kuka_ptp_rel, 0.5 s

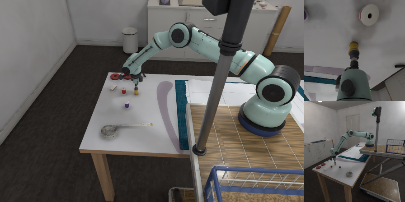R joints -53 74 13 64 -18 44 128, 671 508 42, 1 0 -100, 85 53 0, 0. Camera -341 374 818, 76 2 -65, 5 -100 2

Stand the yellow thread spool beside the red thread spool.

PTP_REL {A1 -0.04, A2 0.15, A3 0.07, A4 -0.26, A5 0.01, A6 0.26, A7 -0.01}
GRIP(40.0)
